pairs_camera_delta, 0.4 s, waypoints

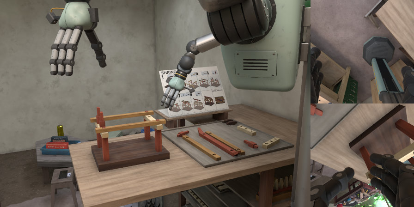R 62 7 1444, -41 91 4, -16 -3 -99, 25, tips 0 -22 145, 23 21 147, 0 20 147, -23 20 147. L -178 -96 711, 3 97 24, 46 -23 86, 126, tips 0 76 145, 23 -74 147, 0 -74 147, -23 -74 147. Base. Camera 559, -3 -97 -24

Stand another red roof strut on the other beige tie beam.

R: position x=+50 y=+20 z=+48 rotation rx=+12.8 ry=-26.6 rz=-13.4 thumb thumb_x=+0 thumb_y=+0 thumb_z=+0 index index_x=+0 index_y=+1 index_z=-1 middle middle_x=+0 middle_y=+0 middle_z=+0 ring ring_x=+0 ring_y=+0 ring_z=+0 | L: position x=+0 y=+0 z=+0 | base forward=+0 left=+0 turn_left=+0.0
